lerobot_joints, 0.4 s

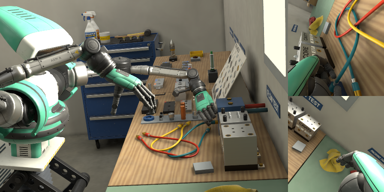R joints 8 116 27 124 101 -69 46, 437 -263 1143, 0 0 -100, 100 0 0, 96, tips 15 -12 123, 21 106 124, 4 106 125, -13 107 122, -28 104 102. L joints 94 41 -96 54 133 -58 -105, 674 236 894, 42 -4 -91, 7 100 0, 8, tips 18 -31 107, 18 -64 108, 6 -44 74, -10 -41 66, -21 -39 61. Torso joints 229. Base. Camera 644 -1457 1537, -13 95 -28, 99 11 -10
{"right_j1.pos": 8.4, "right_j2.pos": 115.8, "right_j3.pos": 27.4, "right_j4.pos": 123.9, "right_j5.pos": 101.1, "right_j6.pos": -68.9, "right_j7.pos": 45.7, "right_grip.pos": 100, "right_thumb_x.pos": 15.0, "right_thumb_y.pos": -12.0, "right_thumb_z.pos": 123.1, "right_index_x.pos": 21.1, "right_index_y.pos": 105.6, "right_index_z.pos": 124.2, "right_middle_x.pos": 4.0, "right_middle_y.pos": 106.3, "right_middle_z.pos": 125.3, "right_ring_x.pos": -12.5, "right_ring_y.pos": 106.7, "right_ring_z.pos": 121.6, "right_little_x.pos": -28.1, "right_little_y.pos": 104.3, "right_little_z.pos": 102.2, "left_j1.pos": 93.8, "left_j2.pos": 40.7, "left_j3.pos": -95.7, "left_j4.pos": 53.5, "left_j5.pos": 132.7, "left_j6.pos": -58.0, "left_j7.pos": -104.7, "left_grip.pos": 8, "left_thumb_x.pos": 17.8, "left_thumb_y.pos": -30.7, "left_thumb_z.pos": 106.6, "left_index_x.pos": 17.9, "left_index_y.pos": -63.5, "left_index_z.pos": 108.0, "left_middle_x.pos": 6.4, "left_middle_y.pos": -43.8, "left_middle_z.pos": 74.2, "left_ring_x.pos": -9.8, "left_ring_y.pos": -40.7, "left_ring_z.pos": 65.7, "left_little_x.pos": -21.0, "left_little_y.pos": -38.7, "left_little_z.pos": 60.9, "t1.pos": 229.3, "forward.pos": 0.0, "left.pos": 0.0, "turn_left.pos": 0.0}

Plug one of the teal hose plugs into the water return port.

{"right_j1.pos": 8.4, "right_j2.pos": 115.8, "right_j3.pos": 27.3, "right_j4.pos": 123.9, "right_j5.pos": 101.1, "right_j6.pos": -68.9, "right_j7.pos": 45.7, "right_grip.pos": 100, "right_thumb_x.pos": 14.9, "right_thumb_y.pos": -12.0, "right_thumb_z.pos": 123.1, "right_index_x.pos": 21.1, "right_index_y.pos": 105.6, "right_index_z.pos": 124.3, "right_middle_x.pos": 3.9, "right_middle_y.pos": 106.3, "right_middle_z.pos": 125.3, "right_ring_x.pos": -12.6, "right_ring_y.pos": 106.7, "right_ring_z.pos": 121.6, "right_little_x.pos": -28.2, "right_little_y.pos": 104.3, "right_little_z.pos": 102.2, "left_j1.pos": 103.1, "left_j2.pos": 49.2, "left_j3.pos": -102.6, "left_j4.pos": 74.7, "left_j5.pos": 121.0, "left_j6.pos": -44.7, "left_j7.pos": -77.9, "left_grip.pos": 8, "left_thumb_x.pos": 17.7, "left_thumb_y.pos": -30.8, "left_thumb_z.pos": 106.9, "left_index_x.pos": 17.9, "left_index_y.pos": -64.0, "left_index_z.pos": 108.1, "left_middle_x.pos": 6.4, "left_middle_y.pos": -43.9, "left_middle_z.pos": 74.4, "left_ring_x.pos": -9.9, "left_ring_y.pos": -40.7, "left_ring_z.pos": 65.5, "left_little_x.pos": -21.0, "left_little_y.pos": -39.5, "left_little_z.pos": 60.3, "t1.pos": 229.5, "forward.pos": -0.1, "left.pos": 0.0, "turn_left.pos": 0.0}
